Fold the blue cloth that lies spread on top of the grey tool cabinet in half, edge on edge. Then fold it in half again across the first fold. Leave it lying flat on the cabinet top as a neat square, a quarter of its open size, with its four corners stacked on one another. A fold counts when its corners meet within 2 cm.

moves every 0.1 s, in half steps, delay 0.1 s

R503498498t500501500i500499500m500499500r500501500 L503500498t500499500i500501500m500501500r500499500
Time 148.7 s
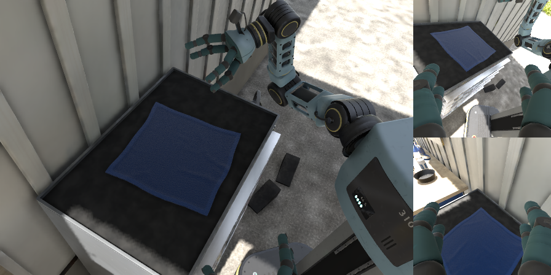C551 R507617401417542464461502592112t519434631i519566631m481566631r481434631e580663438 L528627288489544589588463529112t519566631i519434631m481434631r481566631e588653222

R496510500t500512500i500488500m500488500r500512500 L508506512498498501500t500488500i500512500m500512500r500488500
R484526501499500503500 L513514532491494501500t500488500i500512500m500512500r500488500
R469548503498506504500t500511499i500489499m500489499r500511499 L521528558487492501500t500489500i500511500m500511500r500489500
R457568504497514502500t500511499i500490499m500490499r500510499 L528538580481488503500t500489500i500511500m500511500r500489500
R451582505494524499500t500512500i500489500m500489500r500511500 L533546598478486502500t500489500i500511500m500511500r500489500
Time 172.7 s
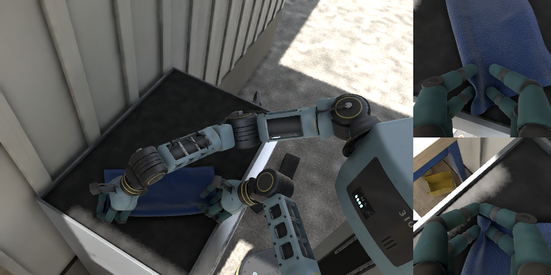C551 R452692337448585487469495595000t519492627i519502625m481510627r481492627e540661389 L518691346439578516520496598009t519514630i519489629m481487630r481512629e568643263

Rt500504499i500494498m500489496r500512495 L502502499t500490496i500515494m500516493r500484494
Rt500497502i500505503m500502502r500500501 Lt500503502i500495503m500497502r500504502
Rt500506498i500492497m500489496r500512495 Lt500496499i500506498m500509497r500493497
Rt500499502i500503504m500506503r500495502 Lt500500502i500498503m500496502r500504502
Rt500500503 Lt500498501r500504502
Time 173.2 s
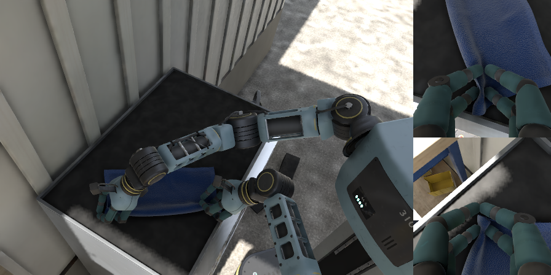C551 R452691337448585487469495595000t519491629i519504627m481510628r481491629e540661389 L518691346439578515520496598000t519510629i519495628m481490630r481510629e568643263

Rt500501502i500501503r500495502 Lt500498501i500500502
Rt500504500i500498501 Lt500496500i500502501
Rt500505500i500496501 Li500504501
Rt500505500i500495500 Lt500496500i500504500
Rt500506500i500494500 Lt500495500i500506500
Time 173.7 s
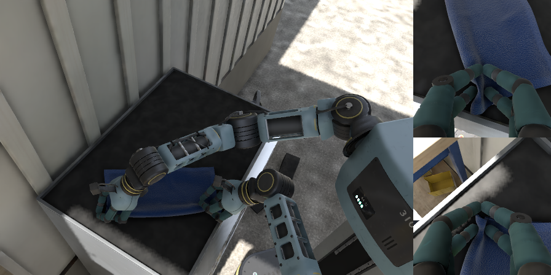C551 R452691337448585487469495595000t519493632i519506632m481511629r481487630e540661389 L518691346439578515520496598000t519508631i519494632m481486631r481511630e568643263

Rt500507499 Lt500494500
Rt500512494i500483491m500491497r500513495 Lt500493500
Rt500522486i500467477m500475487r500529485 Lt500488493i500519489m500517493r500488495
Rt500531478i500456461m500464475r500539472 Lt500477485i500536475m500533481r500472484
R502506499t500531478i500456460m500464474r500538471 Lt500468476i500546459m500542468r500461471
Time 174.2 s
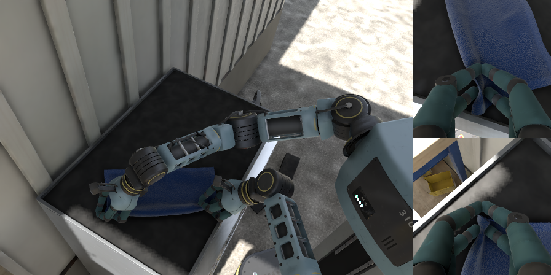C551 R452691337448585487469495595000t519496631i519505633m481509628r481491629e540661389 L518691346440578516520496598000t519505632i519495633m481490630r481509629e568643263

Rt500530478 Lt500469478m500540469
L501502497
R502502499 L500500500
R500486507497498499500 L499486506503502501500
R498466516 L499466513508502502500
R495440529494496502500 L496440524514506503500
R496418541492496503500 L495422537518508505500
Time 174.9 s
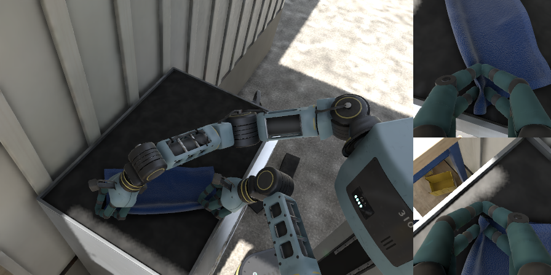C551 R451689339449585486468496595000t519496631i519505633m481509628r481491629e540661390 L517688347439578518521494598000t519504631i519495633m481491630r481508629e568643263

R496408553489494502500 L494412547522510507500
R493406562488494503500 L493410552526510507500
R490410569488494503500 L490412559530510509500
R486414571486494504500 L488414563533512510500
R488420577486492504500 L488420565534514512500
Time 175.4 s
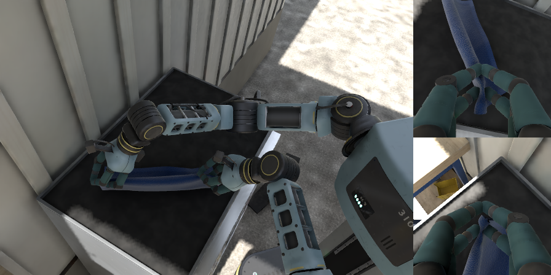C551 R449670351448582477464503593000t519496631i519505633m481508628r481491630e539655397 L515670359438570535528478594000t519504631i519495633m481491630r481508629e567639265

R487424582485492503500 L488426570536514512500m500539469
R488434584483492504500e502466537 L487436573538514514500r500462470
R486442585483492504500 L487446575540512514500
R487456582484492505500 L488460570538512514500
R489468574484494505500 L489472564535510513500
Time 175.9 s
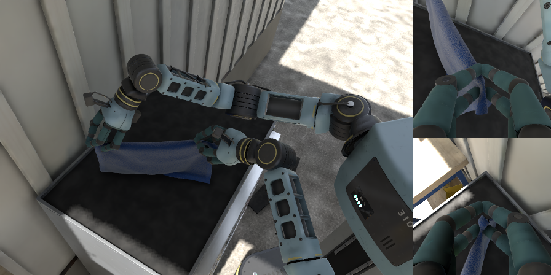C551 R445656368448577464458513590000t519496631i519505633m481508628r481491630e540649404 L512656374437552557539458582000t519504631i519495633m481491630r481509630e567639270

R491482560489496505500 L490486551529508512500
R494490547491498504500r500538470 L496494541523506509500
R499496527 L498500523514504507500
hold
hold
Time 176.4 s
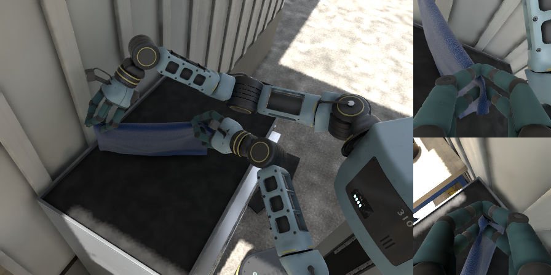C551 R443653380447573457455519587000t519496631i519505633m481508628r481491630e541646408 L509653385437537568547448572000t519504631i519495633m481492630r481509630e568644275

L503498498
hold
hold
hold
hold
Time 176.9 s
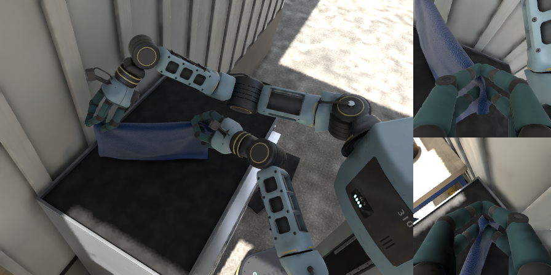C551 R443653379447573457455519587000t519496631i519505633m481508628r481491630e541646408 L509653385437537568547448572000t519504631i519495633m481492630r481509630e568645275

R505498497
hold
hold
hold
hold
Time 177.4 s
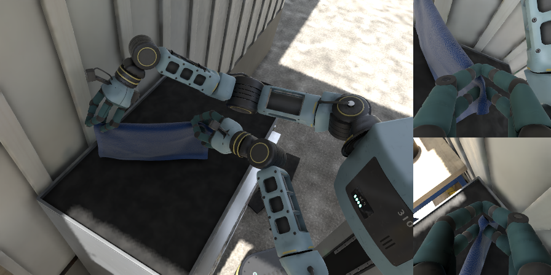C551 R443653379447573457455519587000t519496631i519505633m481508628r481491630e541646408 L509653385437537568547448572000t519504631i519495633m481492630r481509630e568645275

hold
hold
hold
hold
hold
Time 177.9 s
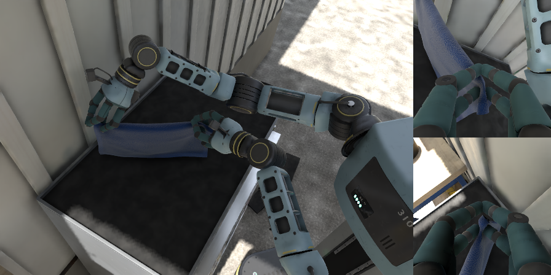C551 R443653379447573457455519587000t519496631i519505633m481508628r481491630e541646408 L509653385437537568547448572000t519504631i519495633m481492630r481509630e568645275

hold
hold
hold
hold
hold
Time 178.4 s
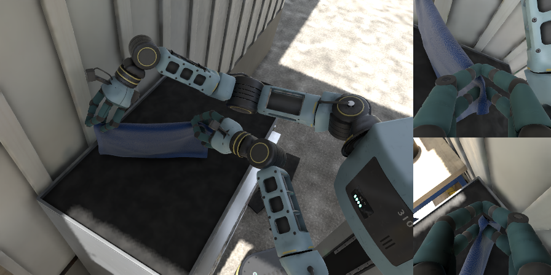C551 R443653379447573457455519587000t519496631i519505633m481508628r481491630e541646408 L509653385437537568547448572000t519504631i519495633m481492630r481509630e568645275

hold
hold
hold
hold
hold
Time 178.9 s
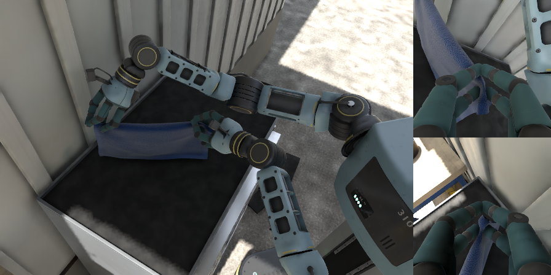C551 R443653379447573457455519587000t519496631i519505633m481508628r481491630e541646408 L509653385437537568547448572000t519504631i519495633m481492630r481509630e568645275

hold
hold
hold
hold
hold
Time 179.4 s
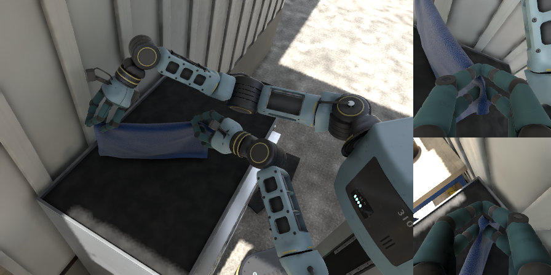C551 R443653379447573457455519587000t519496631i519505633m481508628r481491630e541646408 L509653385437537568547448572000t519504631i519495633m481492630r481509630e568645275

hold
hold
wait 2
R503494498 L503496498
R503482498 L503482498
R503466498 L506466498
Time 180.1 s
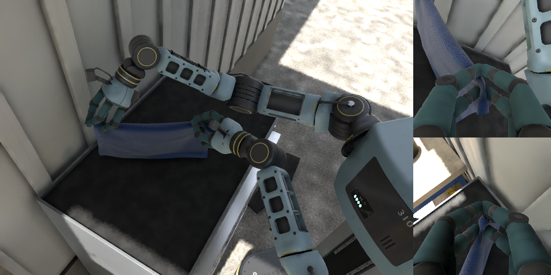C551 R443653379447573457455519587000t519496631i519505633m481508628r481491630e541646408 L509653385437537568547448572000t519504631i519495633m481492630r481509630e568645275

R503458498 L506458498
R503456498 L506458498
R503470498 L503472498
L503484498
hold
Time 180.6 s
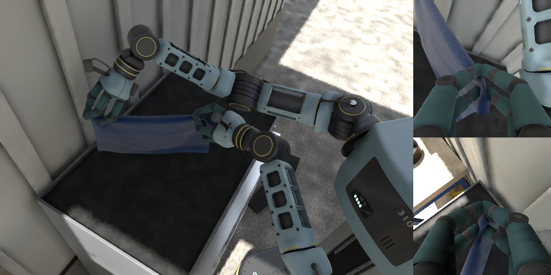C551 R443646379447573457455519587000t519496631i519505633m481508628r481491630e539642407 L510646385437537568547448572000t519504631i519495633m481492630r481509630e568641275

hold
L503498498
hold
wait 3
R506518480503500501500 L505518482496500498500
R507536460504500500500 L507536462491498494500
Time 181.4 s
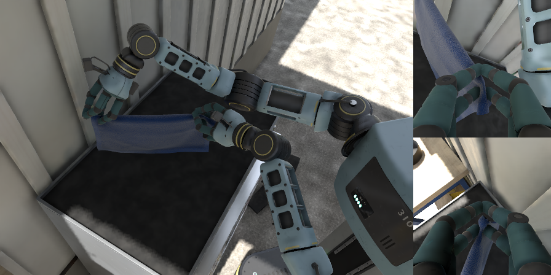C551 R443645379447573457455519587000t519496631i519505633m481508628r481491630e539642407 L509645385437537568547448572000t519504631i519495633m481492630r481509630e568641275

R510546434509502499500 L507546438483494489500
R510542417511504498500 L508540421480492487500
R512534404513506499500 L509532411476490485500
R513528399513506499500 L509526408473490484500
R512528401512506497500 L509528411473490484500
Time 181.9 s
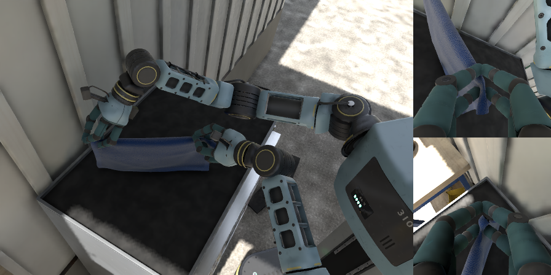C551 R444654365447576464458513590000t519496631i519505633m481508628r481491630e539647403 L511654370437550560539454580000t519504631i519495633m481491630r481509630e567641267

R513530413512504497500 L509528418476492485500
R510522441 L506522443483494489500
hold
hold
hold
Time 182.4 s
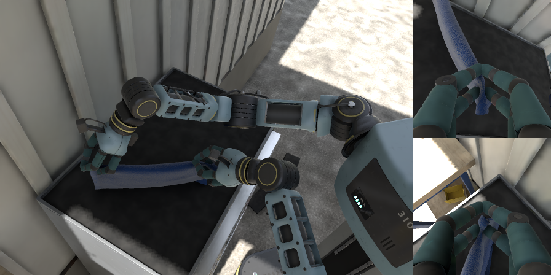C551 R445659351447580470460508591000t519496631i519505633m481508628r481491630e537649396 L512659357439562550532462587000t519504631i519495633m481491630r481509630e567639258

L504498500
hold
hold
hold
hold
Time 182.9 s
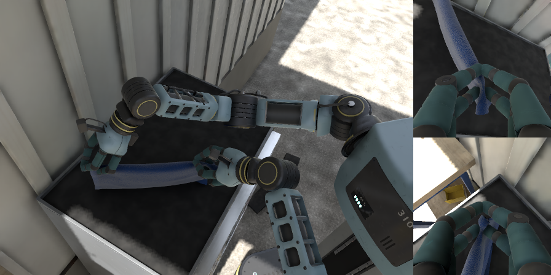C551 R445659351447579470460508591000t519496631i519505633m481508628r481491630e537649396 L512659357439562549532462587000t519504631i519495633m481491630r481509630e567639258

R504516495 L502516496
R503534491 L503534491497498499500
R504552483503502501500e506520498 L505554485496498498500
R505560478e505522497 L504560481495498496500
R505560468504502500500 L505562471492496495500
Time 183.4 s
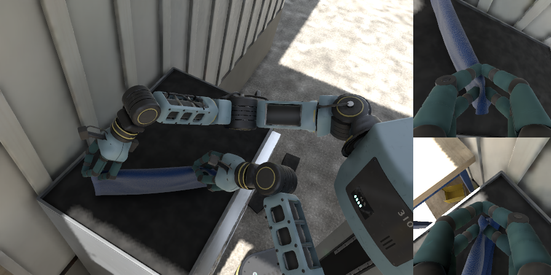C551 R445665349447580471460507592000t519496631i519505633m481508628r481491630e538652396 L512665356439563548531463588000t519504631i519495633m481491630r481509630e568641257

R508560457506502498500 L505560461490494495500
R508556447507504500500 L507558448487494494500
R510558439509504499500 L507556441485494491500
R509556437509504499500 L507554441485492491500
R509552440509504499500 L507552445485492491500
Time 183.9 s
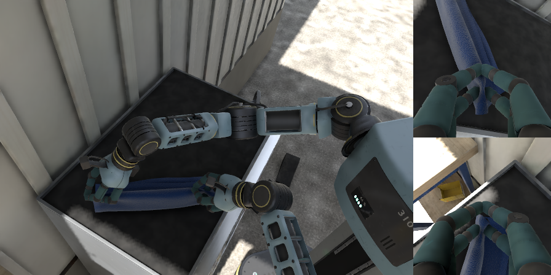C551 R446678340447581476463503593000t519496631i519505633m481508628r481491630e539656392 L513678347440569540526469591000t519504631i519495633m481491630r481508630e569645253

R506544451 L507544455488492493500
R507534462504502500500 L506538465490496495500
R506526477 L504526476493496497500
R506516484t500529479i500456461r500537471 L504518483t500471479i500544460m500539469r500463471
R505508490t500519487i500467474m500474484r500528481 Lt500480486i500534474m500530480r500472481
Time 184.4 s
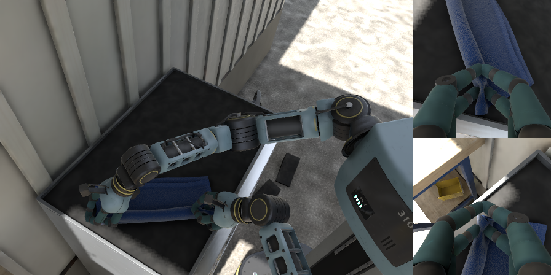C551 R447687331447583480464500593000t519496631i519505633m481508628r481491630e539658384 L513687338442575532521476595000t519504631i519495633m481491630r481508629e571647248

R505502492t500500496i500493492m500494497r500507495 L503502493499500498500t500500497i500508492m500508495r500493496
Rt500485500i500514498m500511502r500490501 Lt500515500i500487498m500490500r500510501
Rt500485501i500516500m500514503r500488502 L502498496t500515501i500484500m500488501r500513502
Rm500515503r500488502 Li500485501m500487501r500514502
Rm500507502r500494501 Lm500493501r500507501
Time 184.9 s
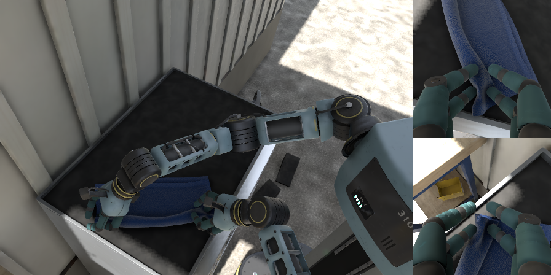C551 R448688330447583480464500593021t519481631i519518631m481520631r481480631e539659383 L513688337443575532521476595020t519519631i519483631m481481631r481519631e571647248

Rt500498500m500502500r500498500 Lt500502500m500498500r500502500
Ri500502500m500499500
Rr500501500 Lm500501500
R504486502t500499500i500502500m500501500r500499500 L502490499t500501500i500499500m500499500r500501500
R507464507m500501500 L501474497m500499500
R514446517501490502500t500490500i500510500m500510500r500490500 L498460494498506501500t500510500i500490500m500490500r500510500
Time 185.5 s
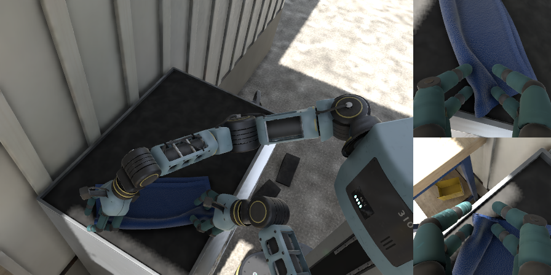C551 R448687330447583480464500593027t519479631i519522631m481522631r481478631e539659384 L513687337443575532521476595027t519521631i519479631m481478631r481522631e571647248

R521440529501476502500t500490500 L495452489496514500500t500510500i500490500
R529446541500464500500 L490452485492524503500
R533452550500456500500e507490562 L485456481489528502500
R536460555500454500500 L482460476489532502500
R539464560500454500500 L479464471489532502500
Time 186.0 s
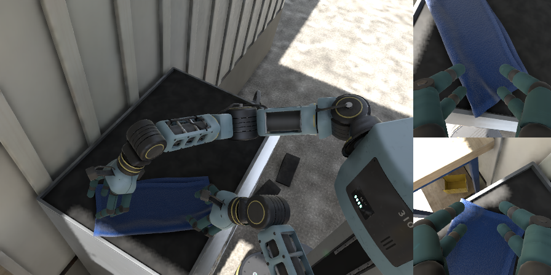C551 R452676338452582470446499584046t519469631i519531632m481531631r481469631e539657392 L511678335446576536533481592046t519531631i519469631m481469631r481531631e571641245

R541468564499454498500 L478468469489532502500
R544470567499454498500 L475472466489530502500
R545474569499454498500 L473476465488530500500
R546480570500454500500 L472480464490532499500
R546482570500454500500 L471482462489532502500
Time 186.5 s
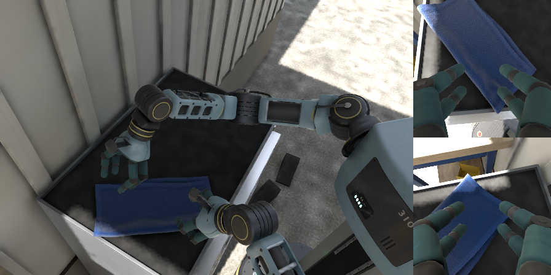C551 R461670351464582456422499562047t519468631i519531631m481531631r481469631e543656406 L506672328455579541554488583047t519531631i519469631m481469631r481531631e572637242

R546484570500452500500 L471484462489532502500
R546484570499452498500 L471486462489530502500
R544486572499454498500 L471488462489530502500
R543490570499454498500 L471490462489532502500
R544492567500454500500 L472494464489532502500
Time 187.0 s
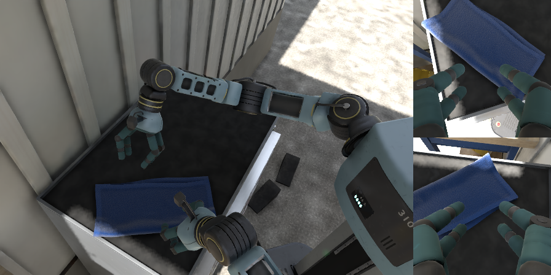C551 R470666366481582446405499533047t519468631i519531631m481531631r481468631e547654415 L499669321464582544572494569047t519531631i519469631m481469631r481531631e572635241

R544492564500454500500 L473496465489532502500
R540494562500454500500 L474496467489530502500
R533496548499462498500 L481496474491526501500
R521498529 L489498483
hold
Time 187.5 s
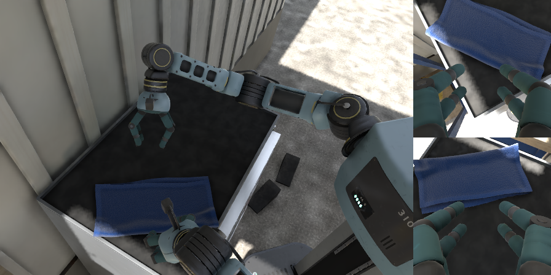C551 R478666380499581442400499501047t519468631i519531631m481531631r481468631e549651419 L493668314474585545586499551047t519531631i519469631m481469631r481531631e570634246

L502498496
hold
hold
R503510479503498501500t500505500i500494500m500495500r500505500
R504524455
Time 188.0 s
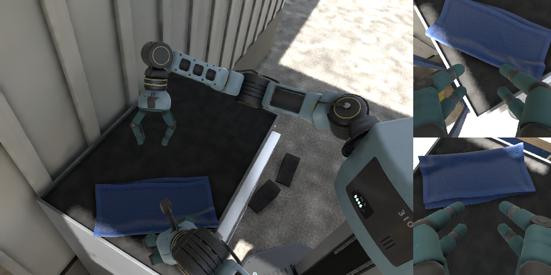C551 R478666380500582442400500500045t519470631i519530632m481531631r481469631e548651419 L493668314474586545586500551047t519531631i519469631m481469631r481531631e570634246

R505540430t500505500i500494500m500495500r500505500
R505550416500498500500t500505500i500494500m500495500r500506500
R506560410t500505500m500495500r500506500
R506564413500496500500t500507498i500489497m500489497r500511497
R506564425t500502500i500499500m500497500r500502500
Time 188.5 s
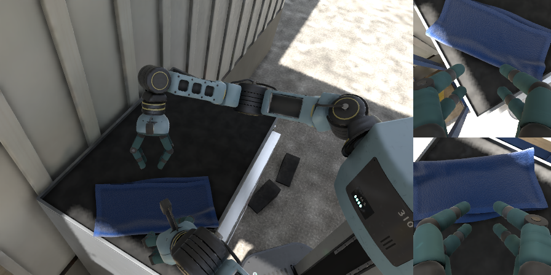C551 R478675365501582443400500498029t519477631i519522631m481523631r481477631e548656415 L493668314474586545586500551047t519531631i519469631m481469631r481531631e570634246

R504564440i500501500
R504558459500498500500
R504552476500498500500
R504538488m500501500
R504526495
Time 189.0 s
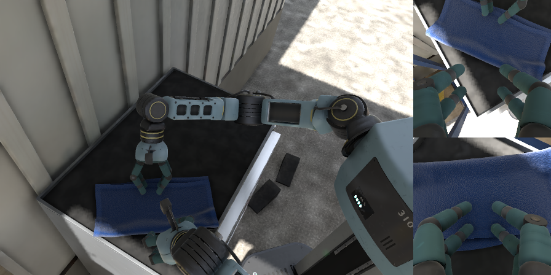C551 R479689355503582443400500496027t519478631i519521631m481521631r481479631e548663410 L493668314474586545586500551047t519531631i519469631m481469631r481531631e570634246

R504514500
R503506501
hold
R502504499r500499500
hold
hold
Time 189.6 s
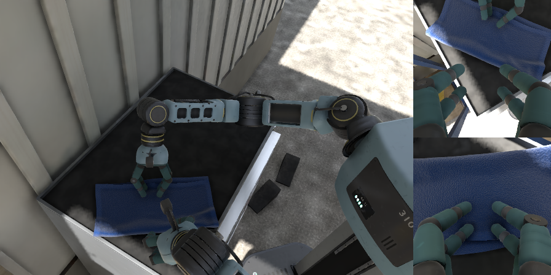C551 R479691354502582443400500496027t519478631i519521631m481521631r481479631e548663410 L493668314474586545586500551047t519531631i519469631m481469631r481531631e570634246

Rt500503499i500496499m500496499r500504499
R502502499t500512496i500482494m500483494r500517494
Rt500504499i500494498m500494499r500506499
Rt500512496i500482493m500481493r500519493
R503498501t500499501i500500501m500499501r500501501
Rt500507498i500489497m500488496r500512496
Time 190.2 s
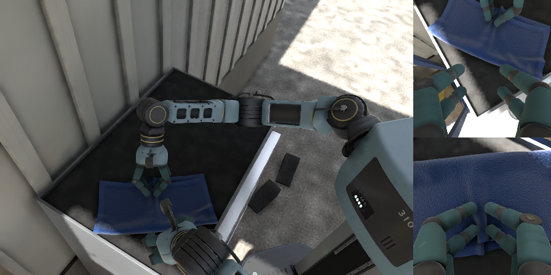C551 R479691354502582443400500496006t519487629i519509627m481512628r481488628e548663410 L493668314474586545586500551047t519531631i519469631m481469631r481531631e570634246

Rt500495503i500507504m500503502r500496503
Rt500505499i500494498m500489496r500509497
Rt500498503i500508504m500504502r500494503
Rt500504499i500494498m500491497r500507498
Rt500497502i500505503m500502502r500497502
Ri500506502m500501501r500498502
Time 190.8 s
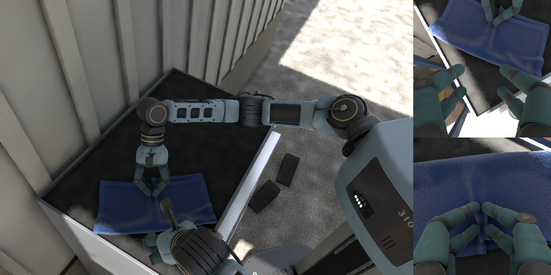C551 R479691355502582443400500496000t519490630i519506629m481512630r481490629e548663410 L493668314474586545586500551047t519531631i519469631m481469631r481531631e570634246

Rt500502501i500501502m500503501r500496501
R503502498i500498501r500497501
Rt500505500
Rt500505500i500496501
R502502499t500505500i500496500
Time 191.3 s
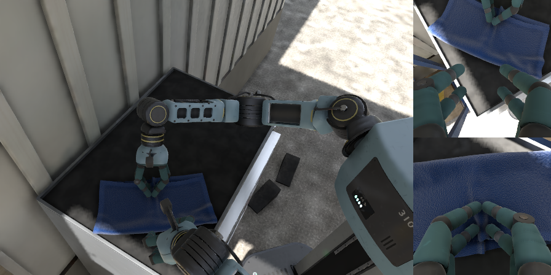C551 R479691355502582443400500496000t519493631i519507631m481513630r481488630e548663410 L493668314474586545586500551047t519531631i519469631m481469631r481531631e570634246

Rt500505500i500495500
Rt500506500i500493499
Rt500505497i500492496m500496499r500504499
Rt500515492i500477487m500481492r500519492
Rt500525483i500463473m500467480r500533480
Rt500530478i500457462m500461470r500538471
